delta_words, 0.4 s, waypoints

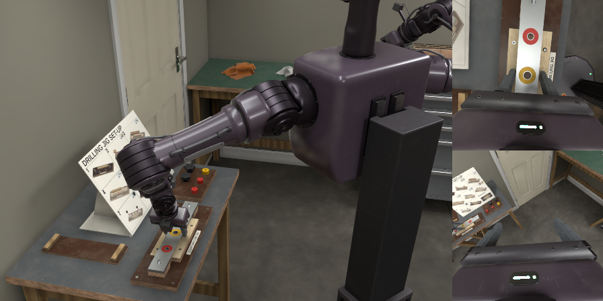R 487 452 1514, -58 66 48, 69 7 72, 110. L -169 915 1167, 9 91 40, 97 0 -23, 52. Base. Camera 968, 0 47 88, 100 1 0

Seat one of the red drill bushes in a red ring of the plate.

R right 0 L right 3 up 21 away 18 ccw 5 B500500500
